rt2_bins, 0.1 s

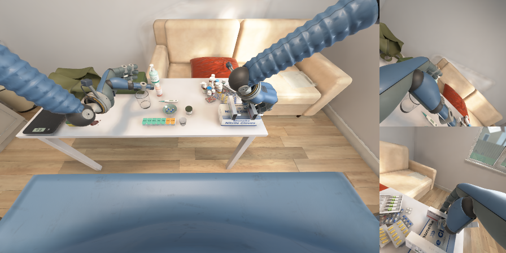R 608 -343 102, 28 -9 -96, 11 -99 13, 17, tips 27 52 198, 37 97 199, 7 93 200, -22 89 194. L 675 238 232, 57 -79 -23, -81 -58 -3, 154, tips 26 17 196, 37 -167 199, 7 -168 200, -22 -169 194. Camera 93 0 609, 59 -1 -81, -1 -100 0

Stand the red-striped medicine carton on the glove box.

0 128 128 128 128 128 128 224 128 127 128 128 129 128 128 129 128 128 129 128 128 128 128 128 128 128 0 128 128 128 128 128 128 128 128 128 128 128 128
